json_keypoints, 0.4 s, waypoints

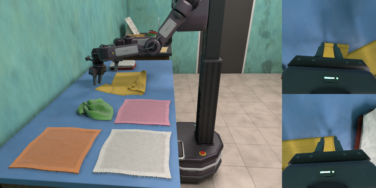R 578 -125 800, 18 1 -98, 5 -100 0, 31. L 643 164 800, 20 -12 -97, -50 -87 0, 30. Base. Camera 202 1423 1285, 11 -91 -41, -99 -10 -4
{"right": {"points": [556.6, -126.2, 918.2, 576.7, -99.6, 800.1, 579.3, -150.6, 800.2]}, "left": {"points": [618.9, 178.8, 917.1, 630.6, 142.5, 800.6, 655.8, 186.0, 800.4]}, "base": [0.0, 0.0, 0.000]}

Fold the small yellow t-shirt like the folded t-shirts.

{"right": {"points": [555.5, -125.5, 914.6, 575.3, -99.0, 796.5, 578.1, -150.0, 796.5]}, "left": {"points": [619.2, 177.4, 913.3, 630.4, 140.8, 796.8, 657.1, 183.3, 796.8]}, "base": [-0.1, 0.0, 0.000]}
